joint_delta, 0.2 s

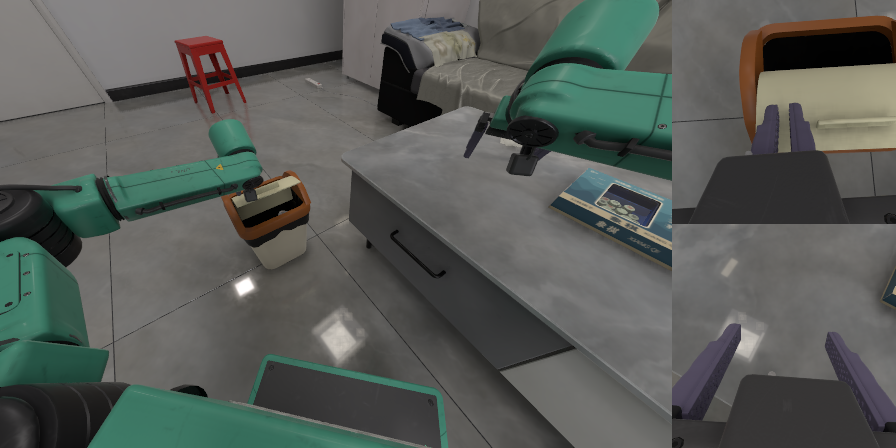R joints 140 47 -123 113 87 -77 80, 552 -218 587, 55 -20 -81, -34 -94 0, 80. L joints 97 61 -106 101 60 -80 92, 566 363 411, 35 38 -86, 72 -69 -1, 9. Torso joints 194. Camera 129 14 824, 65 12 -75, 17 -98 0

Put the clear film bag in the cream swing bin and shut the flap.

L487495501486504514502501
